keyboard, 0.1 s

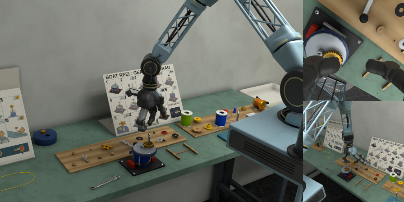R 34 789 1537, 0 100 -1, 39 1 92, 38, tips 0 -33 158, 30 124 157, 0 29 160, -30 124 157. Base. Camera 926, 3 40 92, 100 -7 0

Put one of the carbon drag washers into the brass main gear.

> a2 f8 w12 e9 x1
